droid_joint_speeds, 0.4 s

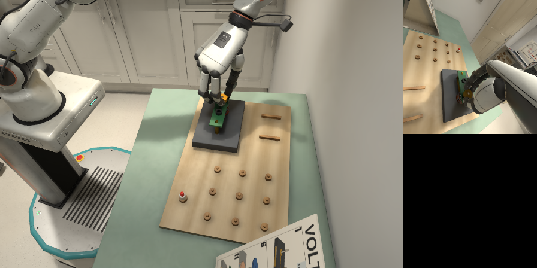R joints -23 47 56 -73 135 91, 657 142 108, 1 -1 -100, -49 -87 0, 21, tips 19 46 176, 34 86 178, 8 90 178, -14 61 80, -31 59 73. Torso joints 501. Camera 829 -446 670, -25 59 -77, 94 33 -5

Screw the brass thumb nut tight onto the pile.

[-0.02, -0.07, 0.12, 0.07, -0.20, 0.02, 0.88, -0.029, -0.068, 0.025, 0.006, 0.029, 0.011, 0.001, 0.038, 0.016, 0.000, 0.000, 0.000, 0.000, 0.000, 0.000, 0.000]
